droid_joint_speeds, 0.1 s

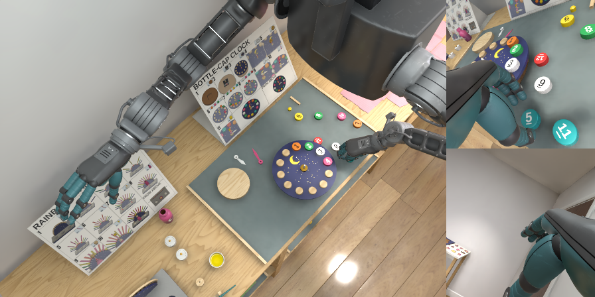R joints 57 12 -30 92 5 -57 32, 747 -83 649, 72 16 -67, 67 6 74, 96, tips 15 -12 123, 21 106 124, 4 106 125, -13 107 122. L joints -27 59 -76 117 -62 -40 79, 6 150 48, 1 0 -100, -72 70 0, 46, tips 15 -16 124, 24 -77 125, 6 -77 126, -10 -40 66. Torso joints 561. Base. Camera 677 313 1439, -24 -34 -91, -71 70 -8

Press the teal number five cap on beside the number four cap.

[0.00, 0.00, 0.00, 0.00, 0.00, 0.00, 0.00, 0.00, 0.000, 0.000, 0.000, 0.000, 0.000, 0.000, 0.000, 0.000, 0.000, 0.000, 0.000, 0.000, 0.03, -0.14, 0.03, -0.25, -0.08, 0.10, 0.11, 0.62, 0.000, 0.000, 0.000, 0.000, 0.000, 0.000, 0.000, 0.000, 0.000, 0.000, 0.000, 0.000, 0.000, 0.000, 0.000, 0.00]
